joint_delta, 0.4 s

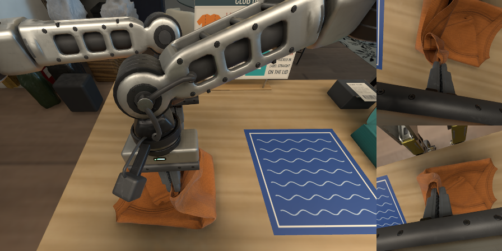R joints 106 3 -103 113 -67 76 -76, 238 29 973, -19 -11 -98, 0 99 -11, 3. L joints 91 23 -92 98 102 -85 -106, 388 25 973, -19 -11 -98, -1 99 -11, 2. Torso joints 428. Base. Head 0 50. Camera 117 0 1297, 64 0 -77, 0 -100 0

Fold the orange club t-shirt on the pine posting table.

R468428478433475487506497 L471562487539466524473499 B500500500 E500501
